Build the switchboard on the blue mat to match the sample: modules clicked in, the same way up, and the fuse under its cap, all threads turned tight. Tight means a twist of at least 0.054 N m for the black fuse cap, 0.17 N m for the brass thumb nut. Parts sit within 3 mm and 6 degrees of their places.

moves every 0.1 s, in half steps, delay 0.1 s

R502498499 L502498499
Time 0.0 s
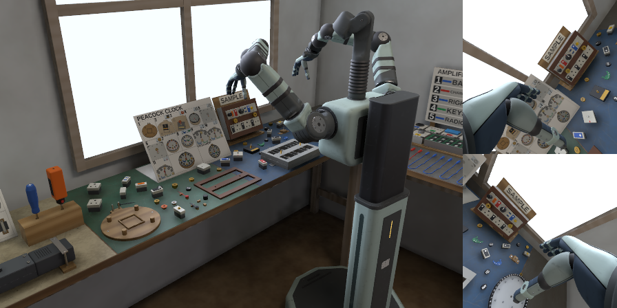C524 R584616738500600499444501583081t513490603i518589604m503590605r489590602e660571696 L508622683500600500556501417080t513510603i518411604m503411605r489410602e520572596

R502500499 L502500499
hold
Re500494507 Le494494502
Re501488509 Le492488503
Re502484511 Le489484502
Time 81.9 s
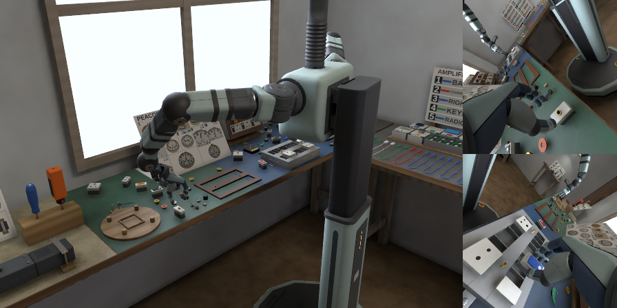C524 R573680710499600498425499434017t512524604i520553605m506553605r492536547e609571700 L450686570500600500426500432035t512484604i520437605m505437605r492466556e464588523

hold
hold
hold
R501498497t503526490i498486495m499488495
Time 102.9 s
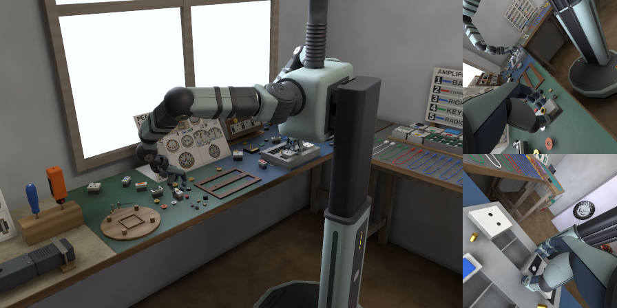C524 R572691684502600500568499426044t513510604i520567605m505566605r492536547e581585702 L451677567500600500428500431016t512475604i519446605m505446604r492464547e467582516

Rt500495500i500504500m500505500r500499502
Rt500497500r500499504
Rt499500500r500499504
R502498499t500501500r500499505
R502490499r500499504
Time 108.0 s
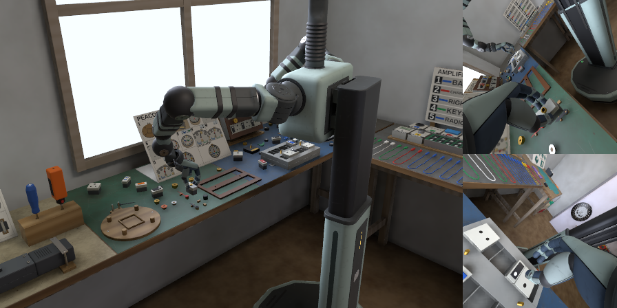C524 R572676684502600500568499426024t512521605i520558605m505557605r492534555e587575701 L462676577499600500428500431016t514475604i521446605m505446604r492464547e467582516

hold
hold
B502501493
B505502481
B508504467
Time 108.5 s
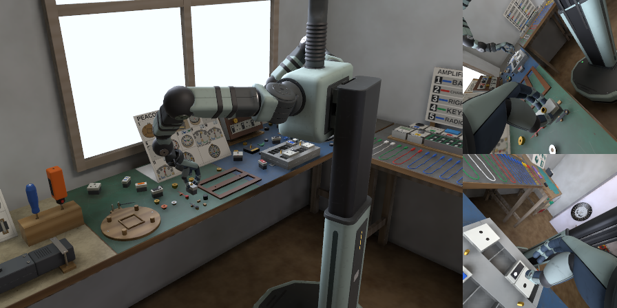C524 R573676684501600500567499425024t512521605i520558605m505557605r492534555e589575701 L462675578499600500427500432016t514475604i521446605m505446604r492464547e464582519

R500500500 L501500502499500498500t503469485m499515493 B511505455
B515506444
B517507435
B518508428
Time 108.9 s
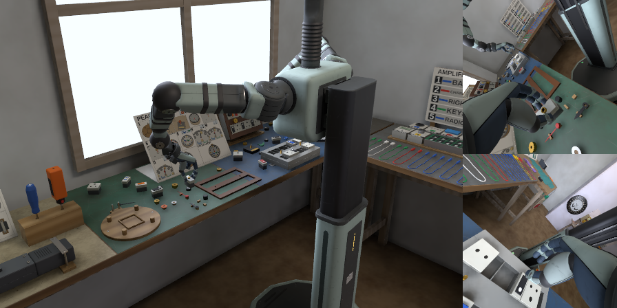C524 R582675685502600500555499417024t512521605i520558605m505557605r492534555e602575700 L457675597500600500418500443016t513475604i521446605m505446604r492464547e451582540

B519508424
L503498498 B520508423
B520508425
B518507429
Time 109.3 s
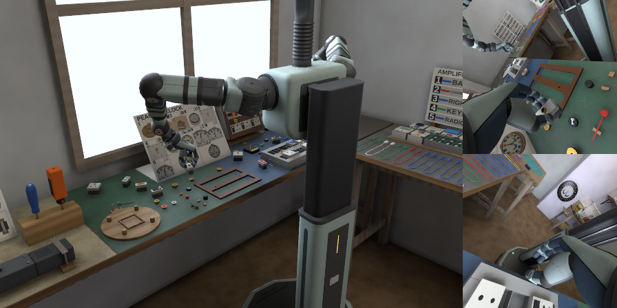C524 R598676684501600499535499406024t512521605i520558605m505557605r492534555e621575695 L456676626500600500407500463016t513475604i521446605m505446604r492464547e437582573

B517507435
B514506444
B511505455
B508503467
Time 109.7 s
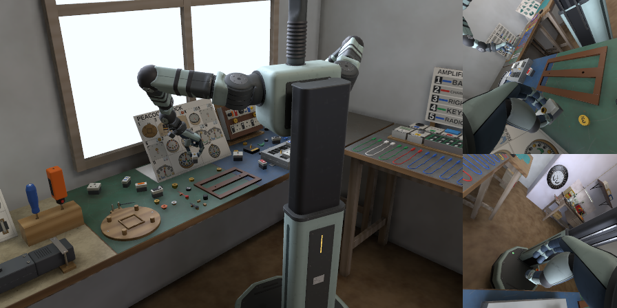C524 R610676681501600499518499402024t512521605i520558605m505557605r492534555e634574688 L460676650500600500402500481016t513475604i521446605m505446604r492464547e432582599

B505502481
hold
hold
hold
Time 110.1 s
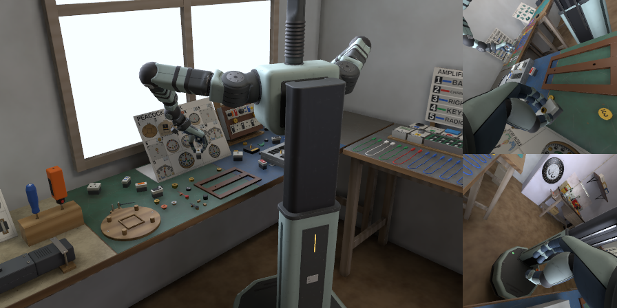C524 R613676680501600499513499401024t512521605i520558605m505557605r492534555e636574686 L462676656500600500401500485016t513475604i521446605m505446604r492464547e431582604

hold
hold
L512484504500498500500
L527466508500494500500
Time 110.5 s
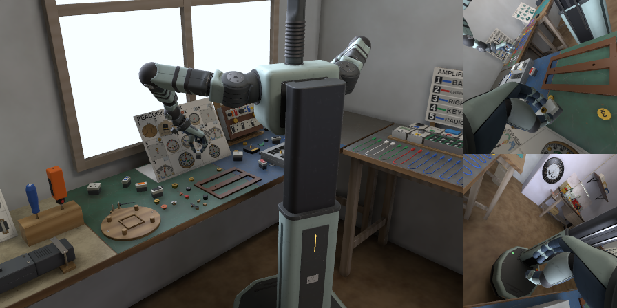C524 R613676680501600499513499401024t512521605i520558605m505557605r492534555e636575686 L462675656500600500401500485016t513475604i521446605m505446604r492464547e431581604

L550442516500490500500
L572428523500486500500
L591432530500484500500
L604450535501480497500
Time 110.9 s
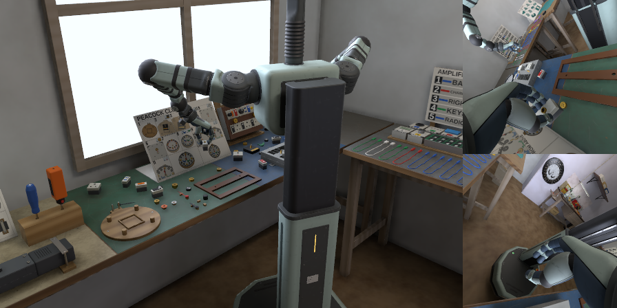C524 R613676680501600499513499401024t512521605i520558605m505557605r492534555e636575686 L474663660500600500403500477016t513475604i521446605m505446604r492464547e432577603

L616472541501478497500
L624490543499476498500e526498579
L627498543499474498500e538504593
L627500543501474497500e548502598
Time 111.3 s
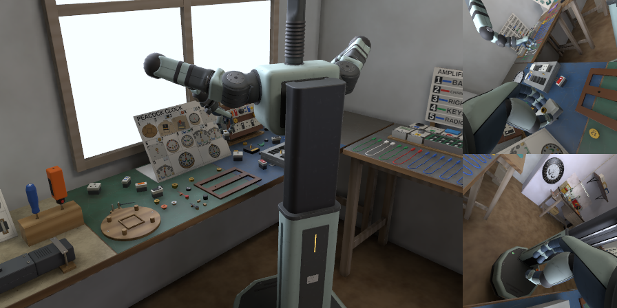C524 R613676680501600499513499401024t512521605i520558605m505557605r492534555e636575686 L499658669501600499408500461016t513475604i521446605m505446604r492464547e438575619

L626502542502476499500e560502602
L625508540502476499500
L614530538502478499500
L599554534501480497500
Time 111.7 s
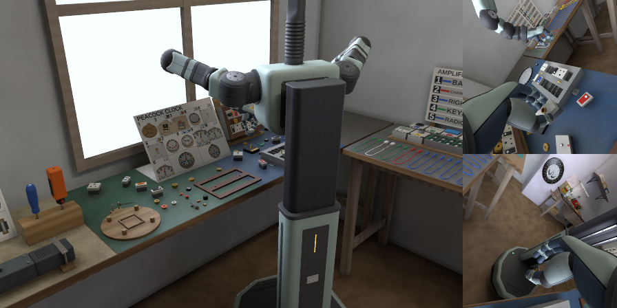C524 R613676680501600499513499401024t512521605i520558605m505557605r492534555e636574686 L525660679501600500416501446016t513475604i521446605m505446604r492464547e453577640

L581576529501484497500
L565588523502486499500t504469486i497516494m499515494e565578555
L546574514503490501500e548570538
L527550508503494501500
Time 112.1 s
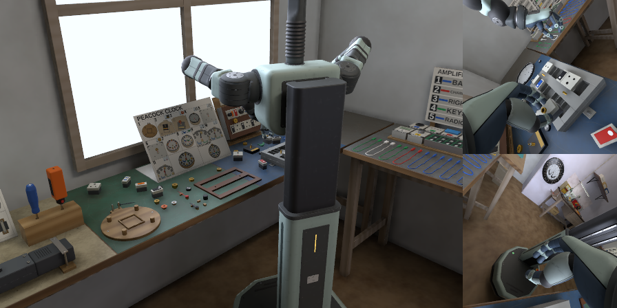C524 R614676680501600499513499401024t512521605i520558605m505557605r492534555e636575686 L542676685503600500423502436016t513475604i520446605m505446605r492464547e466590652

L511524502
L502508499
L499500498500500500500
Lt503470486m499514493
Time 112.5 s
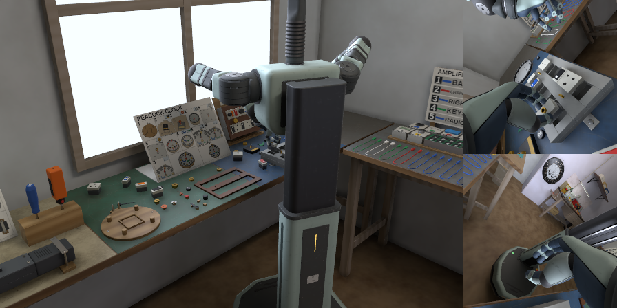C524 R614676680501600499513499401024t512521605i520558605m505557605r492534555e636574686 L545680686502600501424502435016t513475604i520446605m505446605r492464547e468593653

hold
L497500499500498500500
L497502499
L498508501501496502500
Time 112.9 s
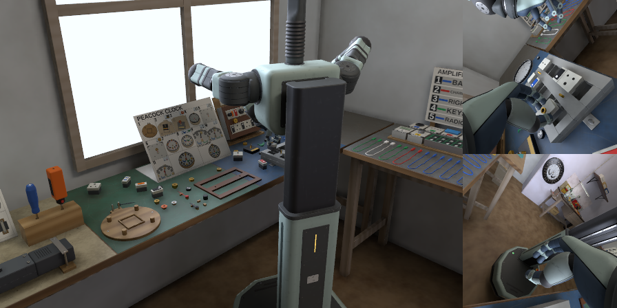C524 R614676680501600499513499401024t512521605i520558605m505557605r492534555e636574686 L545681686502600500425502434016t512475604i520446605m505446605r492464547e469593653

L498514501
L499516498
L499512498
L499506498
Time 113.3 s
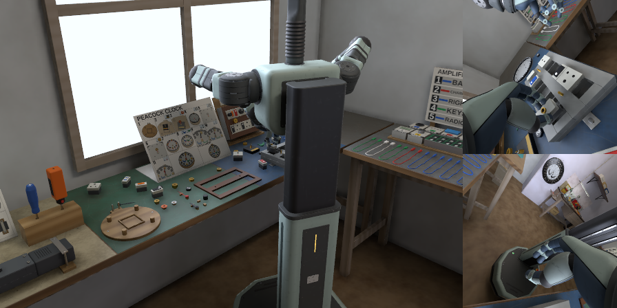C524 R614676680501600499513499401024t512521605i520558605m505557605r492534555e636574686 L545683687502600501425502433016t512475604i520446605m505446605r492464547e470595654

hold
L499500496
hold
hold
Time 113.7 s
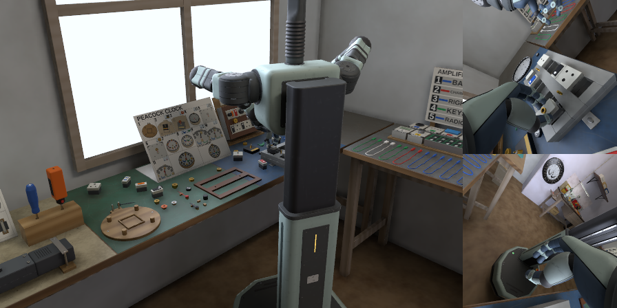C524 R614676680501600499513499401024t512521605i520558605m505557605r492534555e636574686 L545684687502600501425502433016t512475604i520446605m505446605r492464547e470596654

hold
L501498497500498500500
hold
hold
L498500497502500499500
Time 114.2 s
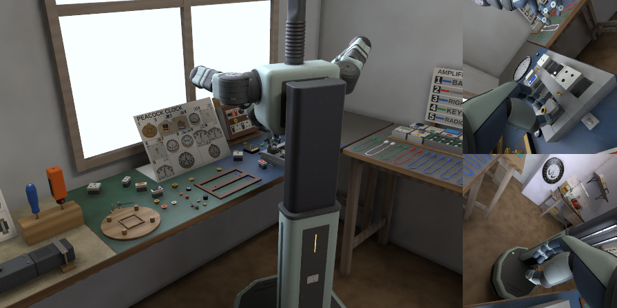C524 R614676680501600499513499401024t512521605i520558605m505557605r492534555e636574686 L545684687502600500426502433016t512475604i520446605m505446605r492464547e470596654

hold
hold
hold
L501500497
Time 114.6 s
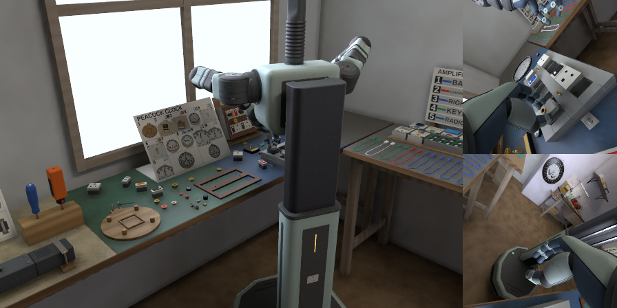C524 R614676680501600499513499401024t512521605i520558605m505557605r492534555e636574686 L545684687502600501426502433016t512475604i520446605m505446605r492464547e469596654

L501502497
L499506498499500498500
L499506498
hold
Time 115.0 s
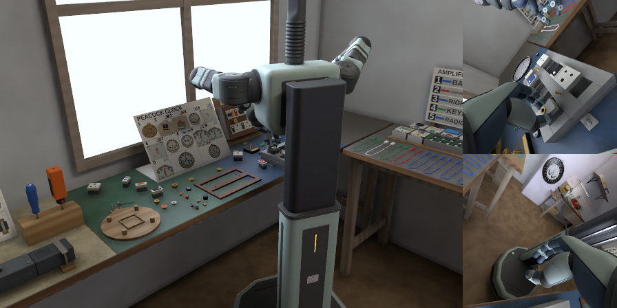C524 R614676680501600499513499401024t512521605i520558605m505557605r492534555e636574686 L545685687503600500426502433016t512475604i520446605m505446605r492464547e470597654

hold
L499500496501500502500
L499496498
L499492498504500502500
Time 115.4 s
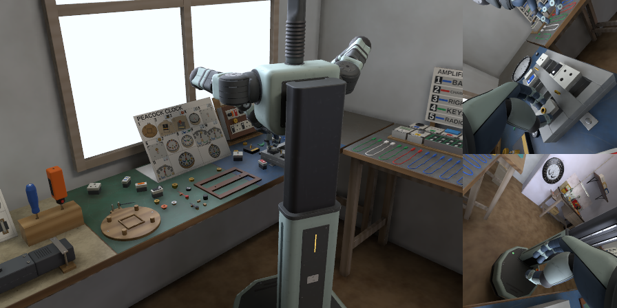C524 R614676680501600499513499401024t512521605i520558605m505557605r492534555e636574686 L545686687502600501426502433016t512475604i520446605m505446605r492464547e470597654

hold
L499496496
hold
L499498498
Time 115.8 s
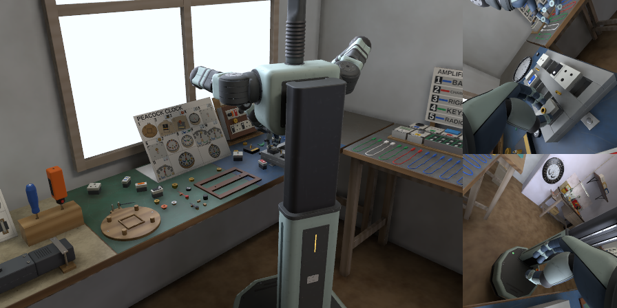C524 R614676680501600499513499401024t512521605i520558605m505557605r492534555e636574686 L545685686501600502426502433016t512475604i520446605m505446605r492464547e470596654

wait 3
L499500498500498500500
hold
L498502497499498498500
L498504497i498517493m500515493
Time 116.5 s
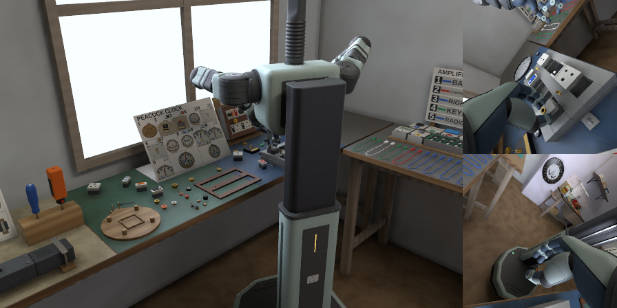C524 R614676680501600499513499401024t512521605i520558605m505557605r492534555e636574686 L545685687501600502427502432016t512475604i520446605m505446605r492464547e470596654

L499504498
hold
hold
hold
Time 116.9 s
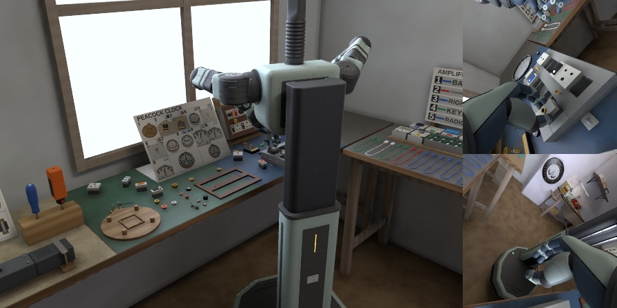C524 R614676680501600499513499401024t512521605i520558605m505557605r492534555e636574686 L545686687502600502427502432016t512475604i521446605m506446605r492464547e470597654

L501504497
L501510497
L498516497500498500500t504471487i496515494m498514494
L498522497499496498500
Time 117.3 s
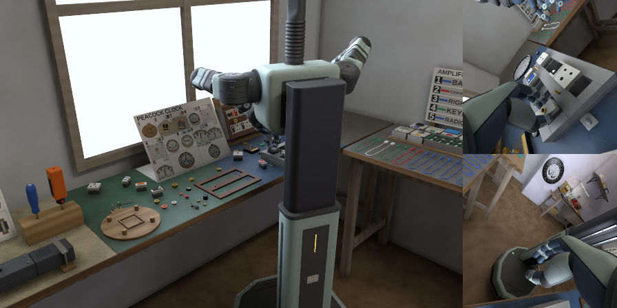C524 R614676680501600499513499401024t512521605i520558605m505557605r492534555e636574686 L545687687502600502427503432016t512475604i521447605m506446605r492464547e470598654

L498526497t504470486i497516494
L499522498
L498522497
L496522498
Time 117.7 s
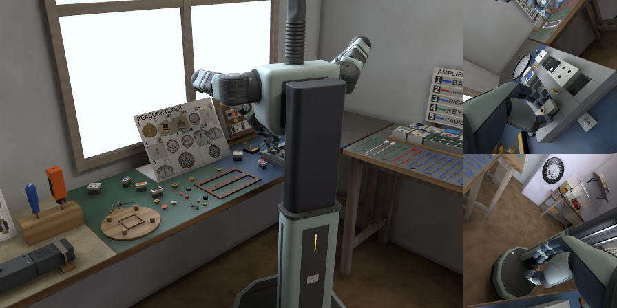C524 R613676680501600499513499401024t512521605i520558605m505557605r492534555e636575686 L545690687503600502428503430016t512475604i520447604m505446604r492464547e471600654

Lt505469486
Lt505467485i498514495m499514494
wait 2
L498510497t502482494i499507498m500507497
R498498501500498500500t500499500i500501500m500502500 L498506497t501500500i499500500m501500500
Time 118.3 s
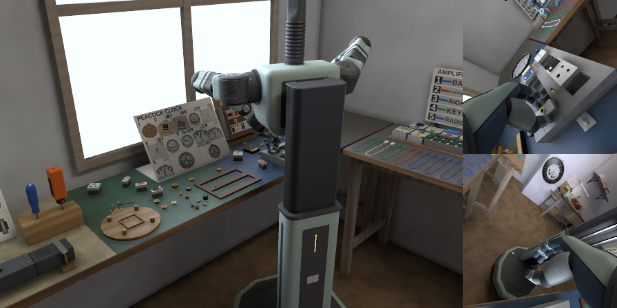C524 R613676680501600499513499401024t512521605i520558605m505557605r492534555e636575686 L545690687503600501428503430016t511476604i520447604m504446604r492464547e471600654

R494498509500486500500t500495500i500505500m500505500 L498502497t500501500i500499500
R486498519500468500500t500494500i500505500m500505500 L498500497m500499500
R472496534500442500500m500504500 L495498496t500500499i500499500
R461496549500420500500 L495496496i500499500m500499500
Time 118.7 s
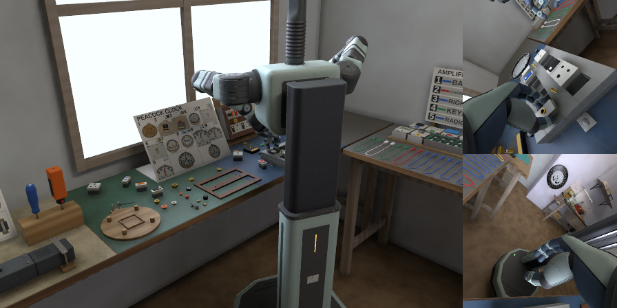C524 R612676683501600499529499404033t512517605i520562605m505562605r492534555e625573690 L546690687502600501428502430020t511478604i520446605m505445604r492464547e471600654

R453496559500406500500 L498486497t500504500i500495500m500495500
R453498562500400500500 L499470496t501504500r500501502e494484499
R457498564501400502500 L506442488t501506500i500492500m500493500r500501504e492466498
R457498564501398502500 L519416478t501507501i500491501m500492501r500502506e498444504
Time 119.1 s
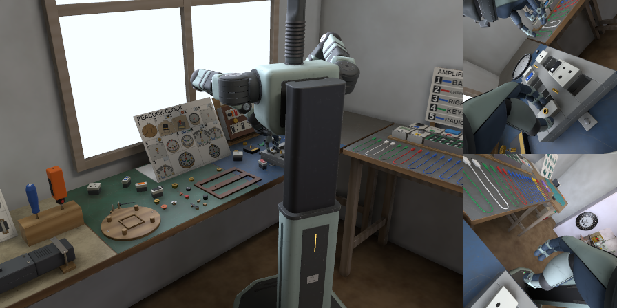C524 R602675697501600499584498445035t512515605i520563605m505563605r492534555e598570692 L545686686503600501428503430028t512481604i520441605m505440604r492465548e470596654

R457498564501398502500 L532400466t500509501i500490501m500490501r500501505e511426505
R456500560500398500500 L536394453t500511500i500489500m500489500r500501504e517422503
R453498545500398500500 L514406449499500503500t500509500i500492500m500491500r500500503e503430493
R449498521501398502500 L481430448m500496500
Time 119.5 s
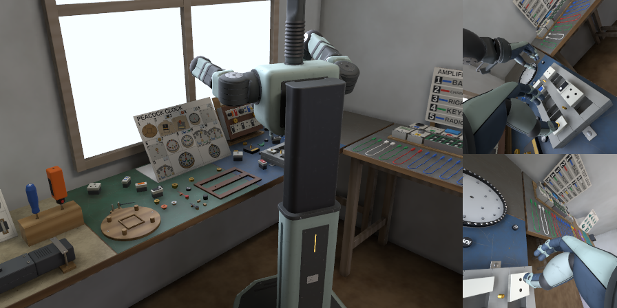C524 R593675710501600499599499517035t512515605i520563605m505563605r492534555e583567688 L551665679503600502428503430051t512492604i520428605m505428605r492466554e471580654

R443498488501400502500 L434458451i500499500
R438500463501400502500 L398482451
R434498451501398502500 L379494452
R435498448501398502500e482492488 L372498452e378518380
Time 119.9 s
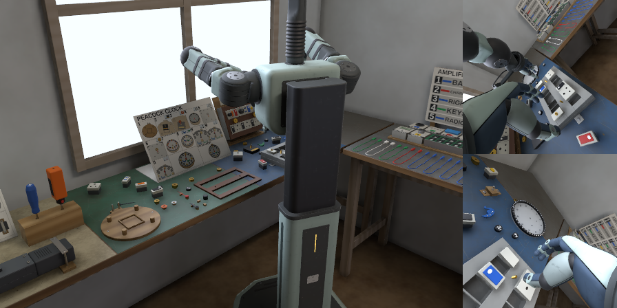C524 R579675706501600499552500585035t512515605i520563605m505563605r492534555e575563683 L532657667502600501428502430058t512496604i520426605m505426605r492466555e453575640

R438498446501400502500 L373500454e389526360
R441498446499402503500 L379500455498500501500e405526345
R447498451499410503500e521486502 L390498460
R454500459501418502500e515480497 L402500463
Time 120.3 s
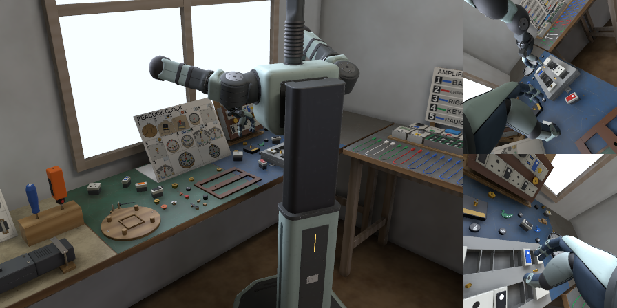C524 R566675695501600499483501599035t512515605i520563605m505563605r492534555e575561683 L506657658502600501428502430058t512496605i520426605m505426605r492466555e432581608

R458500464501424502500e523484501 L408500466
R457498466499430503500 L412498468
R458498468499432503500 L416498470
R459498465499428503500 L415500469499496503500
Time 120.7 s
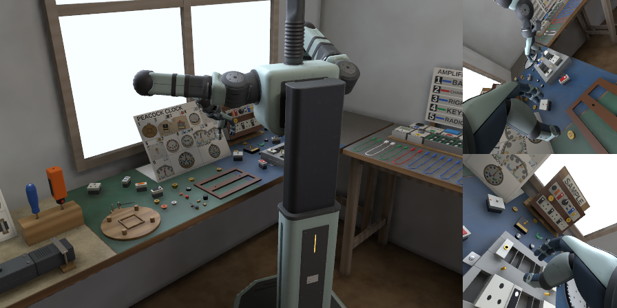C524 R558675688501600500440501580035t512515605i520563605m505563605r492534555e584559685 L489657651502600501428502430057t512496605i520426605m505426605r492466555e429588582

R451498461499420503500 L403500465499490503500
R444500454498410501500 L391498458498486501500
R439510450498402501500 L379498455498480501500
R439520450499400503500 L373500454498476501500
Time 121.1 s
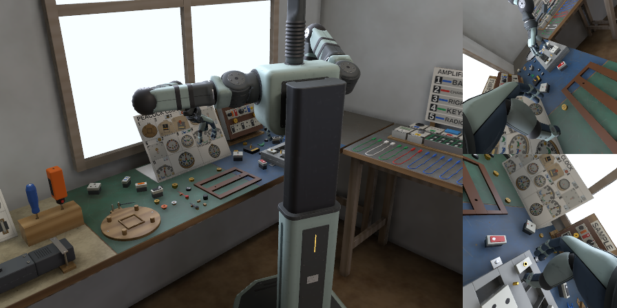C524 R547675680501600500405501531035t512515605i520563605m505563605r492534555e588562688 L467657644501600501434502425057t512496605i520426605m505426605r492466555e435599560

R440538452499402503500 L373500454498474501500
R448548456501410502500 L374498455497472502500
R462540466500434500500 L374498455498472504500
R477526477498458501500 L372498455499474503500
